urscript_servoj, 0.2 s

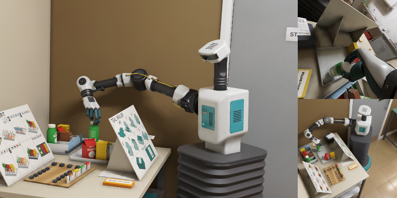R joints -36 113 47 -17 97 51, 386 -560 1020, 0 0 -100, 7 100 0, 30, tips 15 23 124, 24 68 126, 6 68 125, -10 42 56, -22 41 51. Torso joints 286. Base. Camera 1442 1333 1470, -59 -79 -14, -80 59 5
servoj([-0.6285, 1.9775, 0.8199, -0.3014, 1.6956, 0.8960])
rq_move(175)
set_thumb([0.015, 0.023, 0.124])
set_index([0.024, 0.068, 0.126])
set_middle([0.006, 0.068, 0.125])
set_ring([-0.010, 0.042, 0.056])
set_little([-0.022, 0.041, 0.051])
set_torso([0.286])
set_base([0.000, 0.000, 0.0000])

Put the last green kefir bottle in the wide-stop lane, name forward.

servoj([-0.5896, 1.9807, 0.8273, -0.2697, 1.6323, 1.0486])
rq_move(214)
set_thumb([0.017, 0.043, 0.119])
set_index([0.023, 0.058, 0.123])
set_middle([0.006, 0.060, 0.122])
set_ring([-0.010, 0.043, 0.056])
set_little([-0.022, 0.042, 0.051])
set_base([0.000, 0.000, -0.0002])
